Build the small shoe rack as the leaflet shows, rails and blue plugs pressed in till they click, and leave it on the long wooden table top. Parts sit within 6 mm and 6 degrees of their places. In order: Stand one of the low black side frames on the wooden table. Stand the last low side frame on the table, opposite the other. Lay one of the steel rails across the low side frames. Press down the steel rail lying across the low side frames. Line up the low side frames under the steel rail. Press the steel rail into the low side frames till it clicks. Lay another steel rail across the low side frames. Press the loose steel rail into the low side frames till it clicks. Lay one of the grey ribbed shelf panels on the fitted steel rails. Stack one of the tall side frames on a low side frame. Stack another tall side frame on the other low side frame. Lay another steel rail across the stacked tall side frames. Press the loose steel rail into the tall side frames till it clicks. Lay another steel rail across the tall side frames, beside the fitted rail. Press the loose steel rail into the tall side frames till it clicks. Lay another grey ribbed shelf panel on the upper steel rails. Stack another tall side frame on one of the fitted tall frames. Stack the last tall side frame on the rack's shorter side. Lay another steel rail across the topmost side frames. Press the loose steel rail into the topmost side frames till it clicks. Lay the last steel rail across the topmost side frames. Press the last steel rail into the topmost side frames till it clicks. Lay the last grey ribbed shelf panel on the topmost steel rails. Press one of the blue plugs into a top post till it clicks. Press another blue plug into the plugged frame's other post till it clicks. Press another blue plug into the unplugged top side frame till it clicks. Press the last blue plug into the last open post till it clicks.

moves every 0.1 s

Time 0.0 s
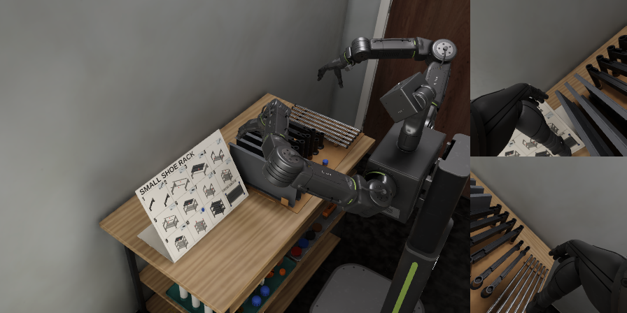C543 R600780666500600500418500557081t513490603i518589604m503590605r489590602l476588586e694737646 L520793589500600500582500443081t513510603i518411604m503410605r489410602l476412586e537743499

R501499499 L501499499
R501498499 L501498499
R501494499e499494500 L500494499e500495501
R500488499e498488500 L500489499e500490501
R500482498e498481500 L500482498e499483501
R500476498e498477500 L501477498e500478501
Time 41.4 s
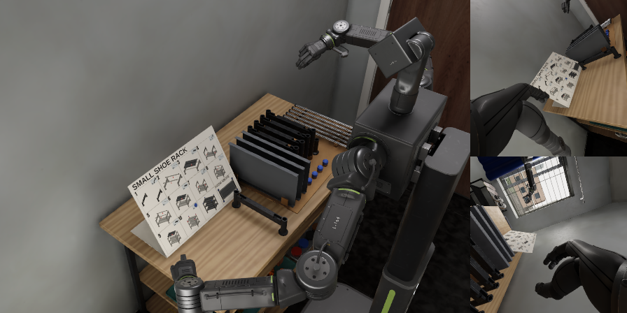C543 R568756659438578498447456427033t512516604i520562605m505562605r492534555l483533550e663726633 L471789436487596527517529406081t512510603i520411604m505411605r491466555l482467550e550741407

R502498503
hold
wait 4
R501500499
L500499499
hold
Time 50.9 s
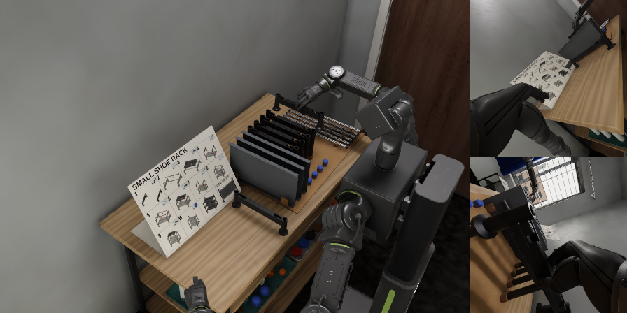C543 R571807664438579499447458426017t513526605i518554605m503556607r492534555l483533550e662784633 L477830450487588545514547413081t512510603i520411604m505411605r491466555l482467550e555796406

R490448478501500500500 L516475533516503500500
R486455469 L513479527513503500500
R481464459 L508487517509502500500
R476471450
R472481443500499500500 L502498502
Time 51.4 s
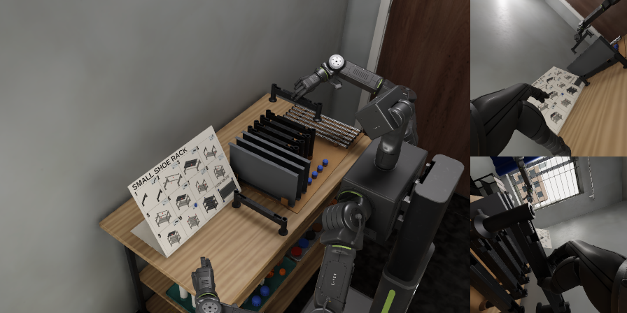C543 R564789650439579501446459426017t513526605i518554605m503556607r492534555l483533550e663780633 L481822461489580560511561421081t512510603i520411604m505411605r491466555l482467550e558799406

R470488438e494497502
R469496436501499500500
R469500436
R469504436
R469507436
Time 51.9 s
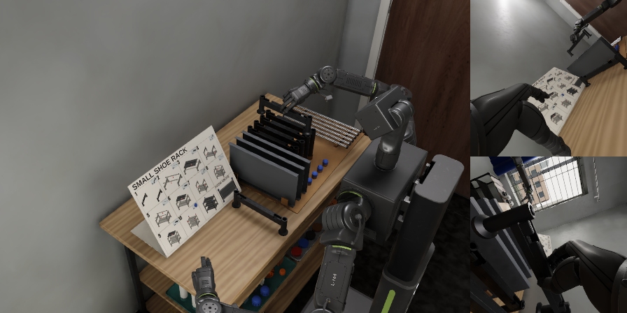C543 R551787624440580501446461425017t513526605i518554605m503556607r492534555l483533550e659780634 L481822461489579560511561422081t512510603i520411604m505411605r491466555l482467550e559799406

R469508436501499500500
R470508436e465502504
R470509436e460500503
R470509436
R469509436501500500500
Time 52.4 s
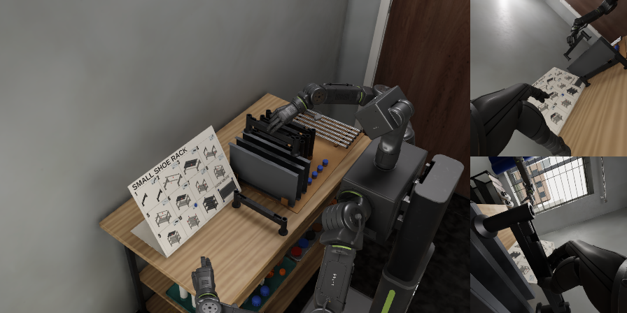C543 R537791598440580502446462425017t513526605i518554605m503556607r492534555l483533550e643781636 L481822461489579560511561422081t512510603i520411604m505411605r491466555l482467550e559799406

R469509436
R469508436
R470509436
R470509436501499500500
R470509436
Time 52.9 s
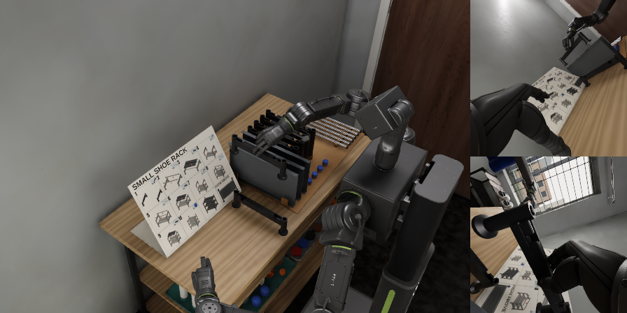C543 R523795571441580503446463424017t513526605i518554605m503556607r492534555l483533550e619784632 L481822461489579560511561422081t512510603i520411604m505411605r491466555l482467550e559799406

R470509436
R469509436501500500500
R470510437e443509460
R470511437
R470512437501500501500
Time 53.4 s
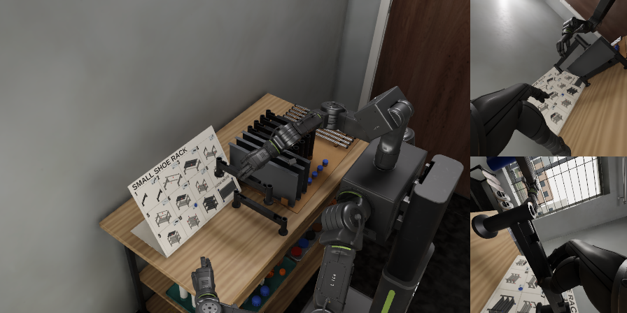C543 R510799545441581504446465423017t513526605i518554605m503556607r492534555l483533550e594788617 L481822461489579560511561422081t512510603i520411604m505411605r491466555l482467550e559799406

R470515437501500500500
R471519438501500500500
R472523440501500500500e464504446
R473529443e469493451
R476534448e474491454
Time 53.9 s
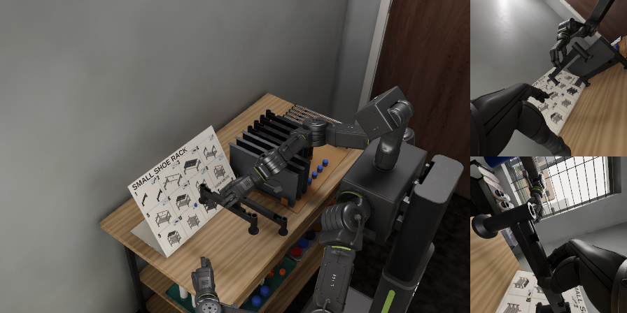C543 R497807519442581505446466423017t513526605i518554605m503556607r492534555l483533550e577790596 L481822461489579560511561422081t512510603i520411604m505411605r491466555l482467550e559799406

R480540457501500500500
R485543466
R490544477501500500500
R495541486
R499529494e503522486
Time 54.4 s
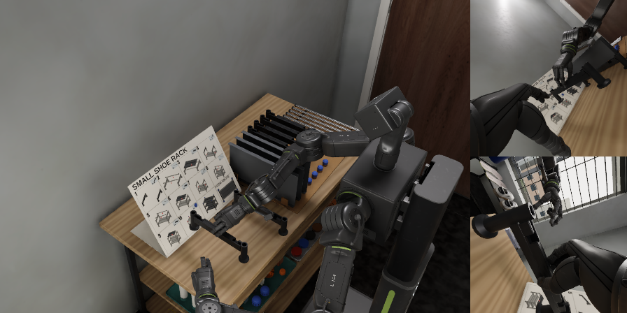C543 R489824505442582506446467423017t513526605i518554605m503556607r492534555l483533550e572794581 L481822461489579560511561422081t512510603i520411604m505411605r491466555l482467550e559799406

R501515498e502514492
Re501507496
hold
hold
B500501500
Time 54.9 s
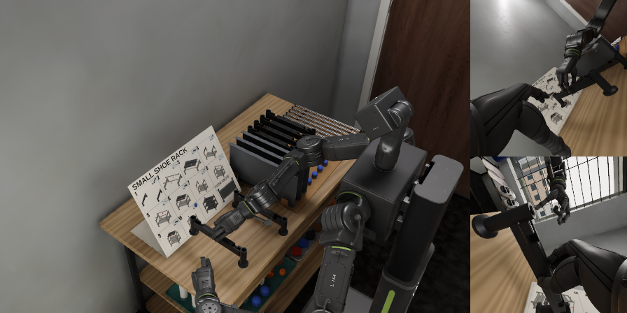C543 R489828505442581506446467422017t513526605i518554605m503556607r492534555l483533550e573798580 L481822461489579560511561422081t512510603i520411604m505411605r491466555l482467550e559799406

B500508500
B500520499
R500500498 B499533499
B499543498
B499547498
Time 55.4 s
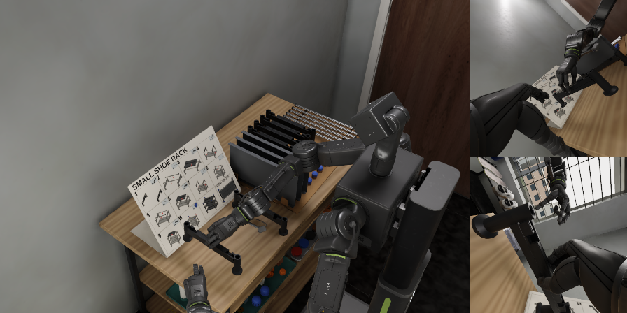C543 R483828496442581506446467423017t513526605i518554605m503556607r492534555l483533550e566798570 L474822452489579560511561421081t512510603i520411604m505411605r491466555l482467550e552799397

B499544498
B499535499
B500522500
hold
hold
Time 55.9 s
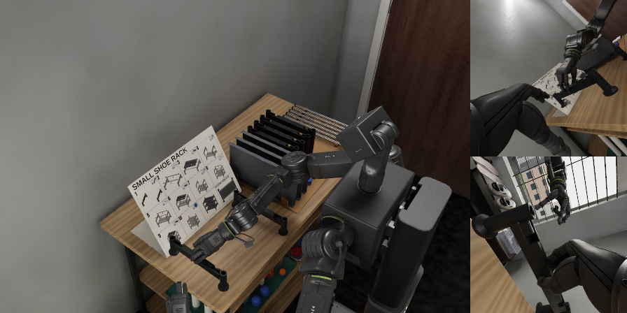C543 R473829483442581506446467423017t513526605i518554605m503556607r492534555l483533550e558798559 L465822439489579560510561422081t512510603i520411604m505411605r491466555l482467550e543799384

hold
hold
hold
hold
hold
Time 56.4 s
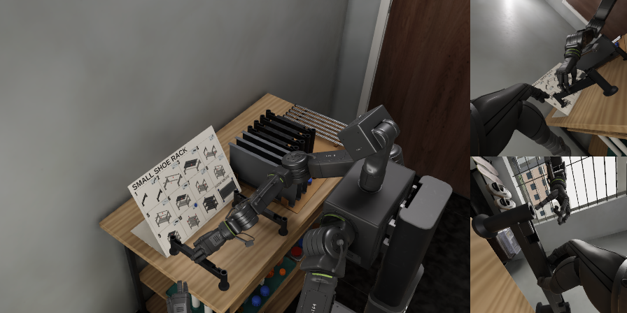C543 R474829483442581506446467423017t513526605i518554605m503556607r492534555l483533550e558798558 L465822440489579560510561422081t512510603i520411604m505411605r491466555l482467550e543799385

hold
hold
hold
hold
R502518500
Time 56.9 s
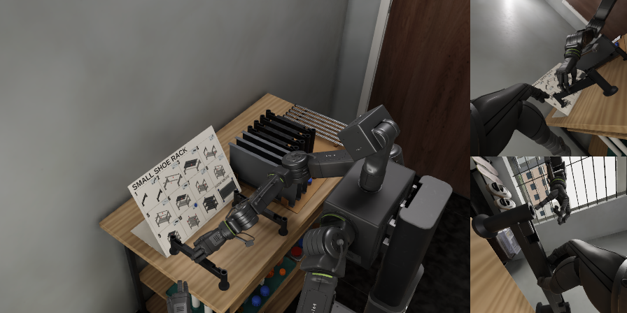C543 R474829484442581506446467423017t513526605i518554605m503556607r492534555l483533550e558798558 L465822440489579560510561422081t512510603i520411604m505411605r491466555l482467550e543799385

R502533500501500501500
R502533500
R502519499
hold
hold
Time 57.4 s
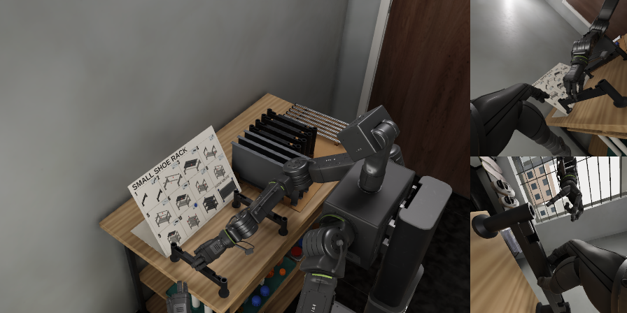C543 R474838483442581507446467422017t514526605i518554605m503556606r492534555l483533550e560804556 L465822440489579560510561422081t512510603i520411604m505411605r491466555l482467550e543799384

hold
hold
R503503502501499499500
R504508503501498498500
R503510504
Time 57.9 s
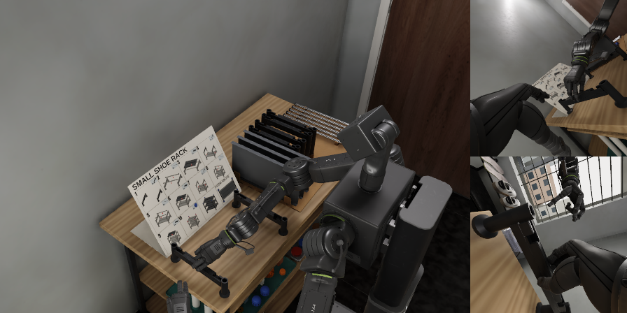C543 R474839483442582507446469422017t514526605i518554605m503556606r492534555l483533550e560804556 L465822440489579560510561422081t512510603i520411604m505411605r491466555l482467550e543799385

R502509503
R502507501
R502504501
hold
R502500501
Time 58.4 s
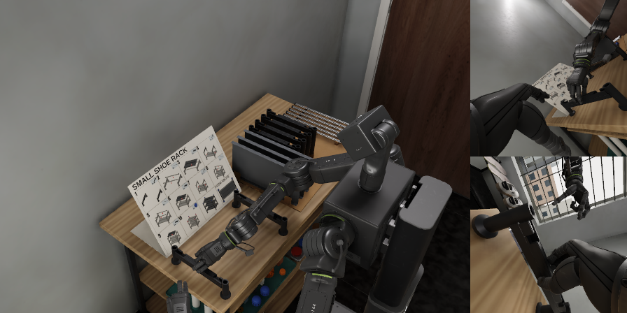C543 R474843484443582506447469421017t514526605i518554605m503556607r492534555l483533550e560805556 L465822440489579560510561422081t512510603i520411604m505411605r491466555l482467550e543799385

hold
hold
hold
hold
hold
